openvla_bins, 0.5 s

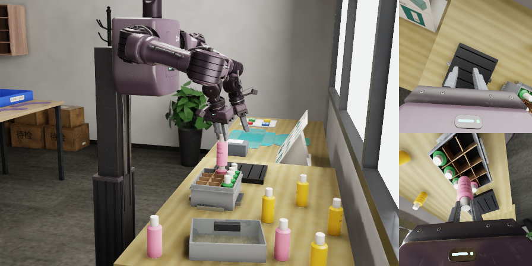R 87 13 1633, 20 86 47, -78 -15 60, 23. L 211 -21 1958, 32 92 23, 9 22 -97, 35. Base. Camera 624, 2 -97 -23

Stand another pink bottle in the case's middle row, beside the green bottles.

121 151 142 129 126 128 41 128 128 127 128 128 128 80 128 128 128
